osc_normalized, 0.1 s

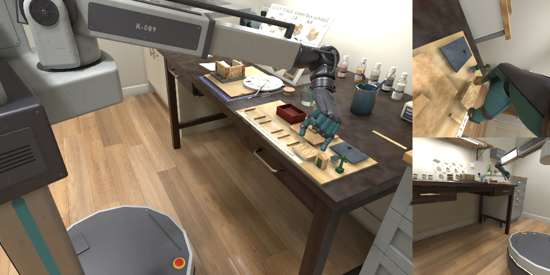R 509 -436 814, -51 14 -85, -26 -96 0, 41, tips 15 6 122, 16 89 122, 6 36 86, -9 32 78, -18 32 70. Base. Camera -150 -777 1267, 53 65 -54, 77 -64 -2

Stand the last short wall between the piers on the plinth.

[0.000, 0.000, 0.000, 0.000, 0.000, 0.000, 0.11, 0.000, 0.000, 0.000, 0.000, 0.000, 0.000, 0.000, 0.000, 0.000, 0.000, 0.000, 0.000, 0.000, 0.000, 0.000, 0.000, 0.000, 0.000]
